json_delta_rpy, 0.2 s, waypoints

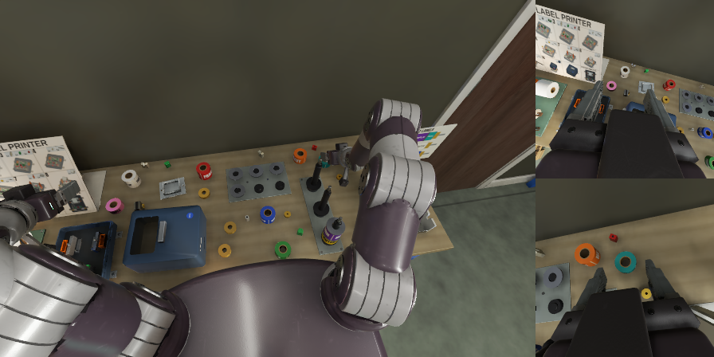R 572 -360 107, 66 0 -75, 0 -100 0, 69. L 385 431 377, 79 8 -61, 9 -100 0, 72. Base. Camera 10 -11 905, 53 -9 -85, -16 -99 0

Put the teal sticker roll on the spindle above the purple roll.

{"right": {"position": {"x": 8.3, "y": 1.9, "z": -17.9}}, "left": {"position": {"x": 0.4, "y": -0.1, "z": -0.1}, "rotation": {"roll": 0.0, "pitch": -0.1, "yaw": 0.0}}, "base": {"forward": 0.1, "left": 0.0, "turn_left": 0.0}}
